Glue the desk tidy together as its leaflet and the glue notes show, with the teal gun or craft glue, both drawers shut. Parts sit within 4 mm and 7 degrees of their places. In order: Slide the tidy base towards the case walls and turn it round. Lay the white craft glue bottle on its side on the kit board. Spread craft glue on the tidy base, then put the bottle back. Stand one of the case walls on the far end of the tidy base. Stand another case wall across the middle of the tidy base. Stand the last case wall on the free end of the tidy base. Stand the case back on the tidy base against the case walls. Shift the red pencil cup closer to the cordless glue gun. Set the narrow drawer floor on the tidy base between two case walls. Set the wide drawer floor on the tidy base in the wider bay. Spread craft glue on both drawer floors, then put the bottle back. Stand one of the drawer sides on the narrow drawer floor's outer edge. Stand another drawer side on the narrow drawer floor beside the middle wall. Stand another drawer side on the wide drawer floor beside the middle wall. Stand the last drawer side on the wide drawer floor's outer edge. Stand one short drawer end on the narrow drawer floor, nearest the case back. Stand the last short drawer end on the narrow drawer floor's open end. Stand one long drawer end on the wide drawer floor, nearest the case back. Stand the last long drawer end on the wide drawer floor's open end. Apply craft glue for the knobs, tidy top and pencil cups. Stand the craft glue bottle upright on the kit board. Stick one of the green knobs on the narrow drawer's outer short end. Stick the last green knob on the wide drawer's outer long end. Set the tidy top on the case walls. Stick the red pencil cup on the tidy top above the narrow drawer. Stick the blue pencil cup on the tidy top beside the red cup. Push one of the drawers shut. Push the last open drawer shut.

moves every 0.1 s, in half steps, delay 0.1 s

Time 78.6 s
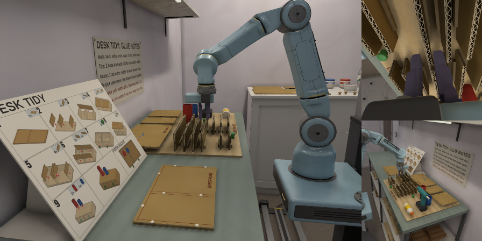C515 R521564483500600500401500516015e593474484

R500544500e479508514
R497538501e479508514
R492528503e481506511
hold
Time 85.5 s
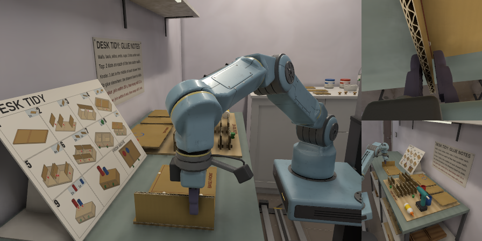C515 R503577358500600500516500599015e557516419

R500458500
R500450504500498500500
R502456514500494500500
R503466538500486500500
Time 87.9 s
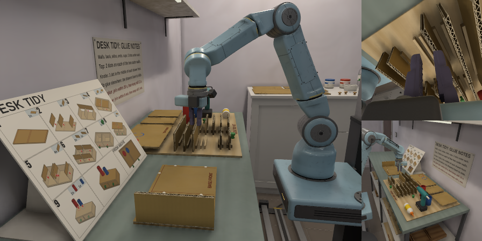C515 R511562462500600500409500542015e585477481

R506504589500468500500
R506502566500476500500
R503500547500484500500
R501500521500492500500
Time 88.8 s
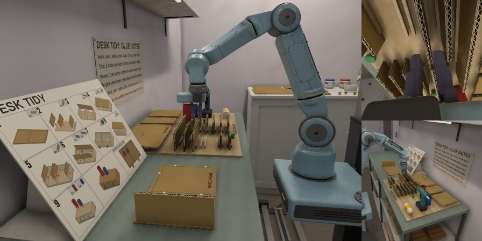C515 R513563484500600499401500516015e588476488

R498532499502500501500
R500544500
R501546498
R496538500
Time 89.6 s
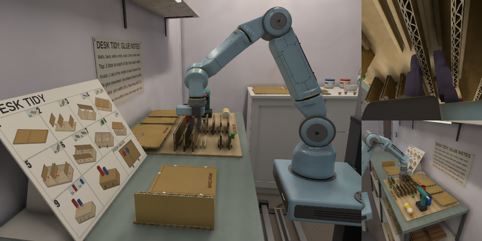C515 R512575484500600500401500516015e581479490

R500500500500500500485
hold
hold
hold
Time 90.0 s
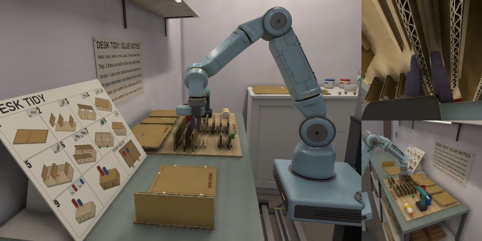C515 R512575484500600500401500516007e581479490

hold
hold
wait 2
R500480500
R500460500
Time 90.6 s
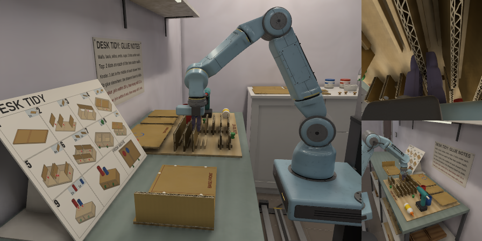C515 R512575484500600500401500516006e581479490

R500452496500502500500
R500458487500506500500
R498470470500514500500
R499482450500522500500
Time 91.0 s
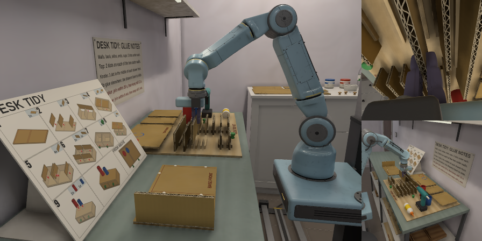C515 R512566483500600500402500518006e586477488

R497492436500530500500
R498496425498536499500
R496498419498536499500
R496500419500536500500
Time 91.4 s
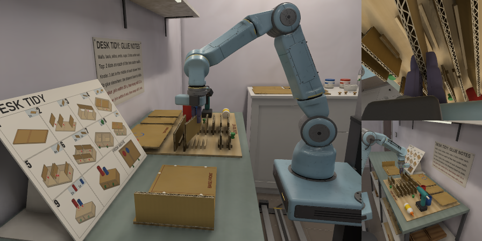C515 R511563470500600500408500539006e585477483

R497502418500536500500
R496504419500538500500
R496504419500538500500
R496504419500536500500
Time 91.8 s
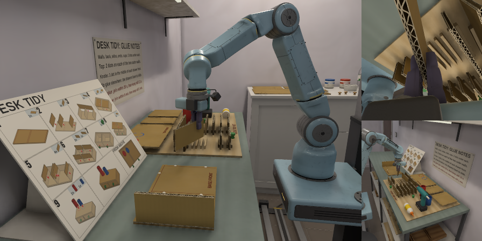C515 R510564452500600500422500563006e581478476

R496506419498536499500
R498506420498536499500
R496506419500538500500
R496506421500538500500
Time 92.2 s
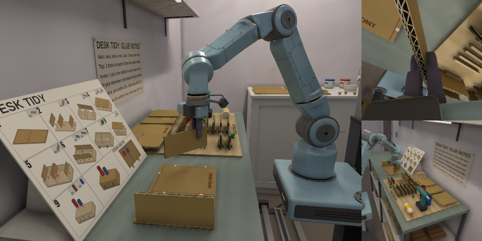C515 R510565434501600500443501582006e576481469

R496508419500538500500
R498508420500536500500
R498508420500536500500
R496508419500536500500
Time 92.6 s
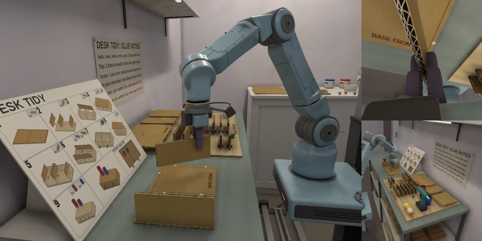C515 R509566416501600500468500595006e571485460

R495508419499538502500
R498508420499536502500e478526455
R498508425500534500500
R497508431500532500500
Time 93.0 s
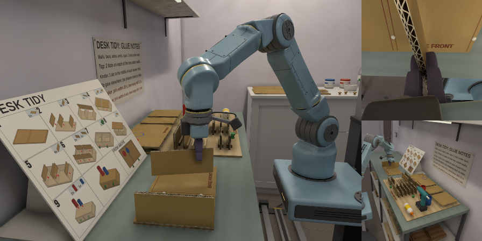C515 R508568399500600500496500600006e567490449

R498506447498524499500
R498504465498516499500
R498504483500508500500
hold
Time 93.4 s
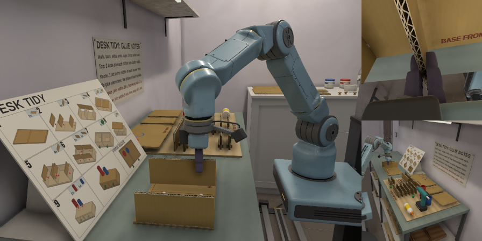C515 R507570386501600500515500599006e564495441

hold
hold
R502512501
R502524501
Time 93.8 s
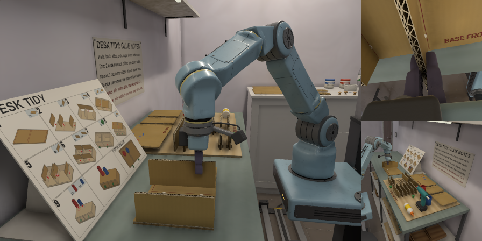C515 R507570386501600500516500599006e564495441

R500526500
R499520502
R499514502
R500510500
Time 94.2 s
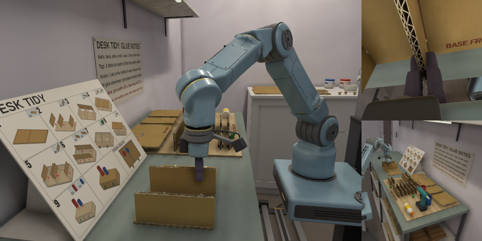C515 R507575386501600500516500599006e563496440

hold
hold
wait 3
R500502500500500500510
R500502500500500500509
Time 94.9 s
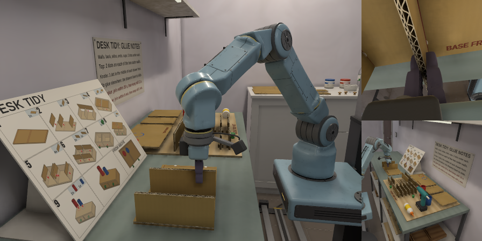C515 R507576387501600500516500599006e563496440

hold
hold
R501500498
R500500496
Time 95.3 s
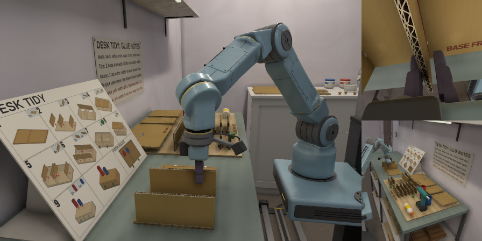C515 R508576386501600500516500599015e563496440

R498500495
hold
hold
hold
R500478500
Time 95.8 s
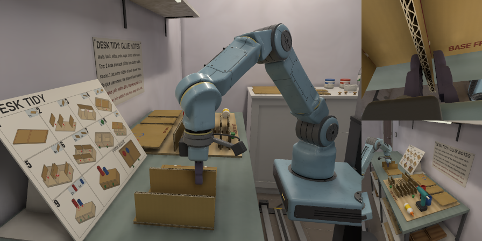C515 R507576386501600500516500599015e563497440

R502458501
R502450505
R498458513500494500500
R497466532500486500500
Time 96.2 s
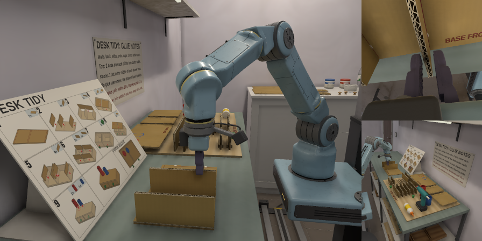C515 R507569386501600500516500599015e565495441

R499476551500476500500
R498486569500470500500
R498490578500466500500
R498492582500462500500
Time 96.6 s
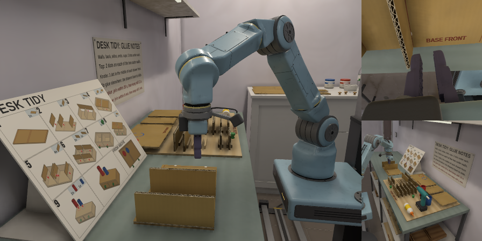C515 R507563396501600500499500600015e567490448

R499494580500464500500
R497496580500464500500
R497498580500464500500
R498498582500462500500
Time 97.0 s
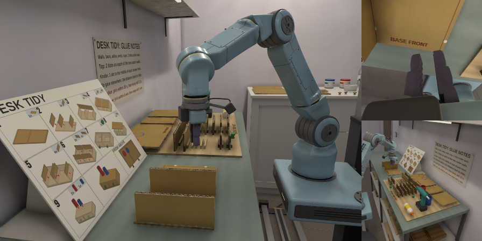C515 R507562417500600500468500595015e572484462

R498498582500462500500
R496500581502464501500
R499500580503464499500
R499500580500464500500
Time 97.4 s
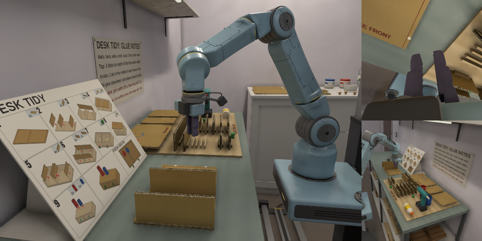C515 R506561432500600500446500584015e575482468

R496502581500464500500
R497502584500462500500
R498500582500462500500
R498500582500462500500
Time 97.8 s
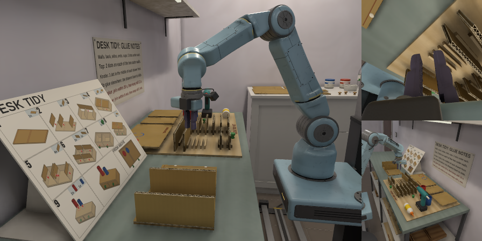C515 R506562450500600500424500566015e578480476

R496502581500462500500
R497502580500464500500
R499502580502464501500
R498502578502466501500
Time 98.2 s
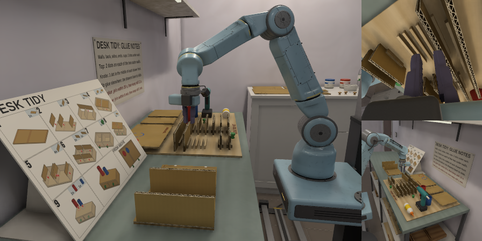C515 R506562468500600499409501542015e580479483

R497502571500468500500
R498502553500476500500
R500502536500484500500e500504522
R500502518500492500500
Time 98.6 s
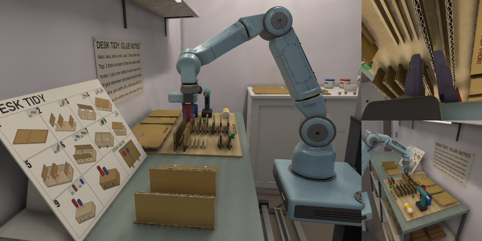C515 R505562483500600499402500520015e581479489

hold
hold
hold
hold
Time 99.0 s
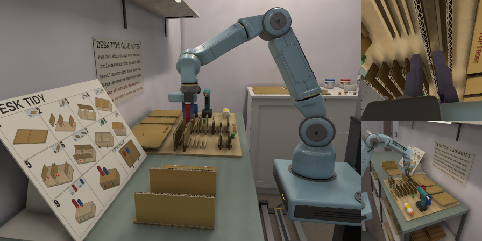C515 R505563486500600499401500516015e581480491

R500516500
R500534500
R500546500
R500546500
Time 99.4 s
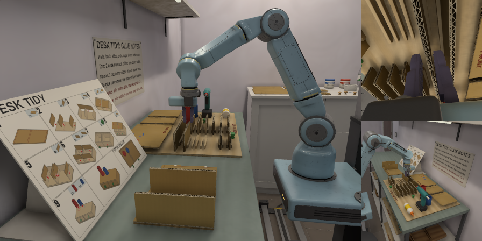C515 R505568486500600499401500516015e580480492

R496536500
R493526501
R495514502
hold
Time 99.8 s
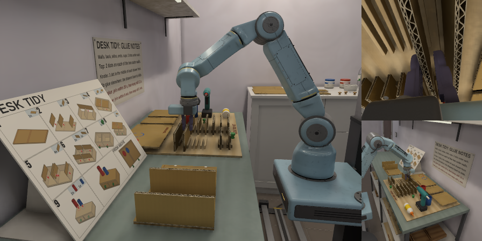C515 R504575486500600499401500516015e576483493

R500500500
R500500500500500500485
hold
hold
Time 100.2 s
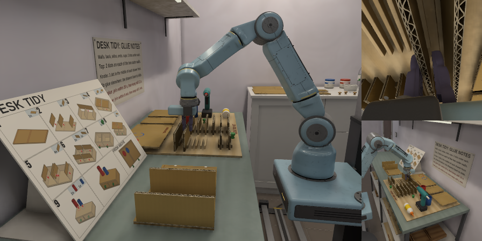C515 R504575486500600499401500516008e576483493

hold
hold
hold
R500478500
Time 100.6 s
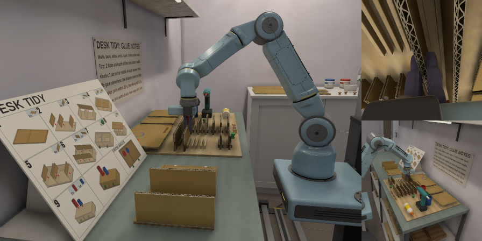C515 R504575486500600499401500516006e576483493

R501458498
R500452496500502500500
R499458493500506500500
R502472483500512500500
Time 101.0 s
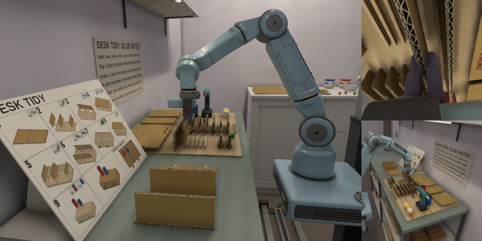C515 R504567485500600499402500517006e579481492

R506484471500520500500
R507492461501528498500
R508494454500536500500
R507498452500536500500
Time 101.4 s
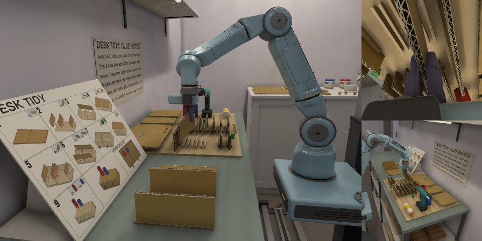C515 R505563478500600500406500535006e580479488

R508500450500536500500
R508502450500536500500
R509502451500538500500
R509504453500538500500
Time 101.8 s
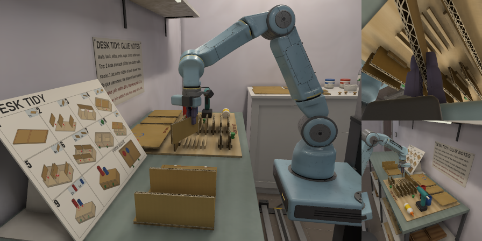C515 R507563467500600500420500559006e581479483

R508506450500536500500
R508506450500536500500
R508506450500538500500
R507506452500538500500
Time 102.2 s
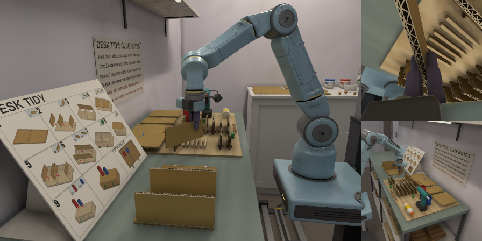C515 R509564456500600500439500580006e581479478

R508506450500538500500
R508506450500536500500
R508506450500536500500
R507508452500536500500
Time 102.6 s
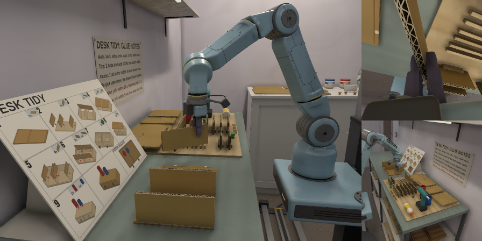C515 R510566445500600500465500594006e580479473

R508508450498536499500
R508508450498538499500
R509508453500536500500
R508508454500534500500
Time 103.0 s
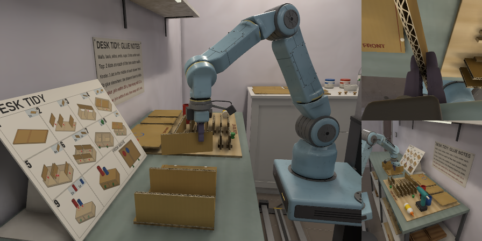C515 R512568434501600500492500600006e578480468

R508508459499532502500
R505506469499524502500
R504504479500516500500
R501502489
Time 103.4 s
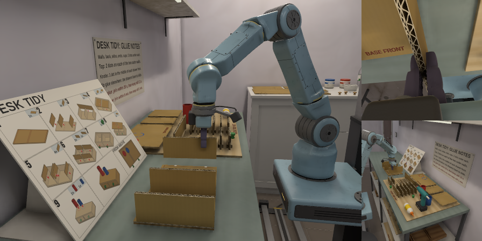C515 R513569426500600500514500599006e578481463

R500500496500502500500
hold
R500500500
R499502502
R502512501
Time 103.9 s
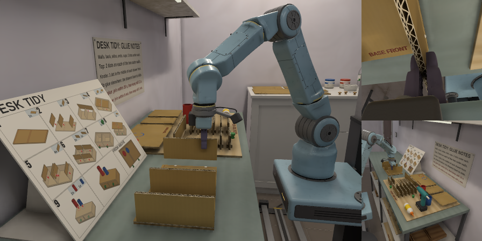C515 R513569425500600500516500599006e577481462

R503524499
R501526498
R500520500500502500500
R500514500
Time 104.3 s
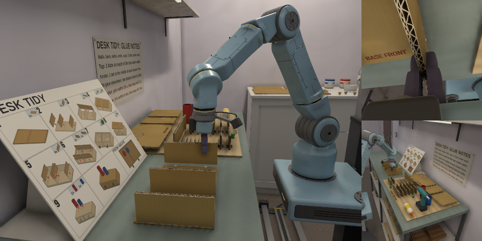C515 R514573425500600500516500599006e576482462

R500510500
hold
hold
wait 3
R499502502500500500510
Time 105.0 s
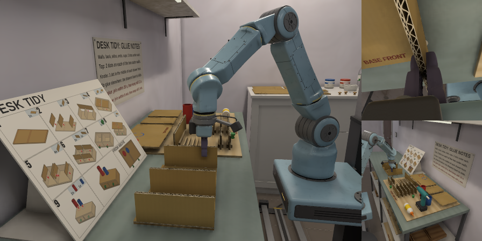C515 R514575425500600500516500599006e575482462

R499502502500500500509
R500502500
hold
hold
R499500497
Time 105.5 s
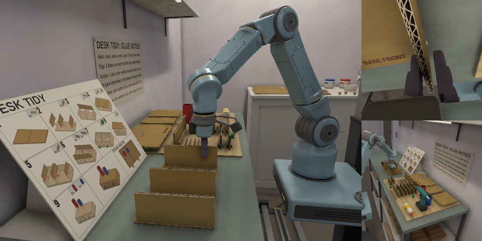C515 R514576425500600500516500599015e575482462

R498500495
hold
hold
hold
R500478500
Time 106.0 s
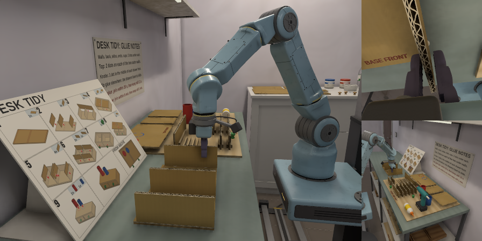C515 R514576424500600500516500599015e574483461

R500458500
R500450504500498500500
R498456508500494500500
R494468520500486500500
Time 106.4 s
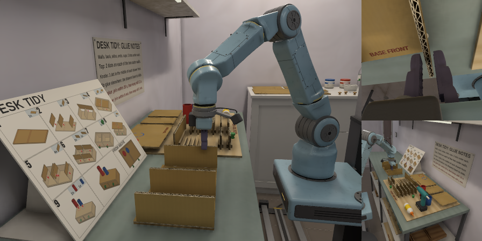C515 R513569425500600500516500599015e577481462

R492478532500478500500
R489486544500470500500
R488490550500466500500
R487492556500464500500
